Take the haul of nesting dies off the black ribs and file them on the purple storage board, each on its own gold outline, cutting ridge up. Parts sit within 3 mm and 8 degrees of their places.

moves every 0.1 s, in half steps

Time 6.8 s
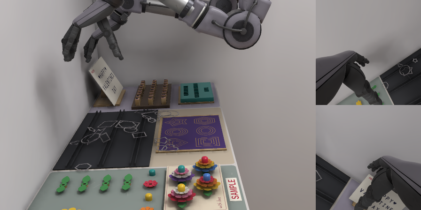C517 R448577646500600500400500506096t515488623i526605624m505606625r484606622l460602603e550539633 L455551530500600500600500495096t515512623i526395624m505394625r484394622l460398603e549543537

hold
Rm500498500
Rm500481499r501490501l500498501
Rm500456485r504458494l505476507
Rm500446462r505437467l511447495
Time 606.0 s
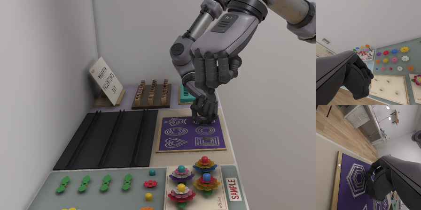C517 R526624589473588460574492433000t513542607i521551609m505544568r488541560l473538555e557514640 L519554431500600500585500553000t521456580i520453625m505456574r489460566l473463559e596541489

R503500503
R503500503
hold
hold
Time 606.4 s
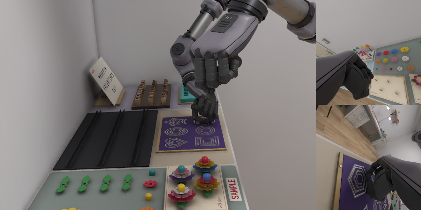C517 R526624589473588460574492433000t513542607i521551609m505544568r488541560l473538555e557514640 L519554431500600500585500553000t521456580i520453625m505456574r489460566l473463559e596541489

R500498500
R498494499
R498490499
R500486500
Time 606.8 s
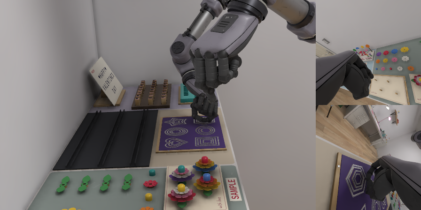C517 R526623589473588460574492433000t513542607i521551609m505544568r488541560l473538555e558513641 L519554431500600500585500553000t521456580i520453625m505456574r489460566l473463559e596541489

R500482500
R500484500
R500490500
hold
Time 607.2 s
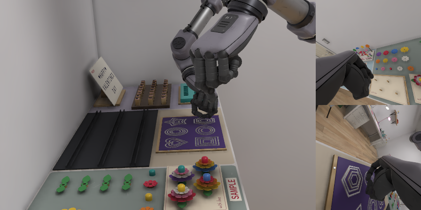C517 R526620589473588460574492433000t513542607i521551609m505544568r488541560l473538555e558511643 L519554431500600500585500553000t521456580i520453625m505456574r489460566l473463559e596541489

hold
hold
R500490500
R499478498
R489470495506506495500
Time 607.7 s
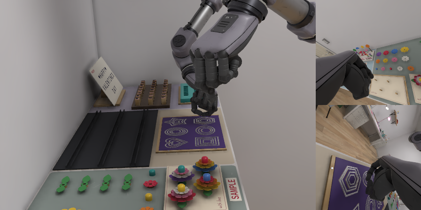C517 R526618589473588460574492433000t513542607i521551609m505544568r488541560l473538555e558509645 L519554431500600500585500553000t521456580i520453625m505456574r489460566l473463559e596541489

R476464489514516490500t501500500i500500501
R455456478522524484500t500490509i501510510m500500501r500500501l500500501
R438450470526528477500t496467518i503536519m500500504r500499504l500500503
R421442463527532473500t501450514i505551513m500500506r500499505l500499504
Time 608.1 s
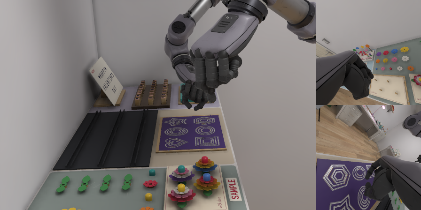C517 R517608585480595478561494421010t512530618i522565622m505544570r489541562l473538556e558508646 L519554431500600500585500553000t521456580i520453625m505456574r489460566l473463559e596541489

R414436461528534471500t503458505
R419438465523532474500t504476497i502519496r500500502l500500502
R435446472517524480500l500500501
R456460480510514486500
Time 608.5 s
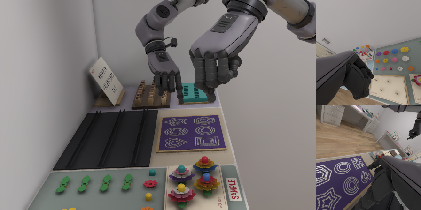C517 R501595579496600498542499409070t514488623i526602626m505544574r489540566l473538559e547513646 L519554431500600500585500553000t521456580i520453625m505456574r489460566l473463559e596541489

R471474487505508491500t500499500
R487488494
R496496499t501501501i500503499
hold
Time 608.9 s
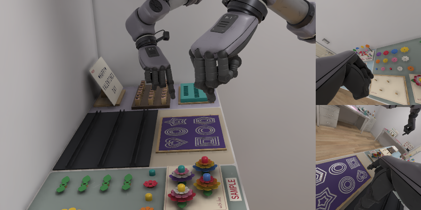C517 R497592577500600500538500408071t514487623i526602626m505544574r489540566l473537560e542514646 L519554431500600500585500553000t521456580i520453625m505456574r489460566l473463559e596541489

hold
hold
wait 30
Lt500500506i501493502m500500503
Lt499505525i502480505m500500518r500501511l500501504
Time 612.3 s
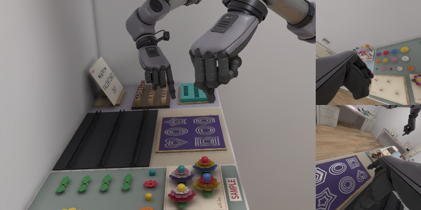C517 R497592577500600500539500408070t515488623i526602625m505544574r489540566l473537560e542514646 L519554431500600500585500553000t520456584i521450626m505457577r489460567l473463559e596541489

Lt496527541i504460504m500481540r500490538l501500524
Lt495551534i505452499m500450544r498462552l496478545
Lt496546517m500441529r495437539l489442539
Lt499528502i502480496m500458509r495446515l487438516
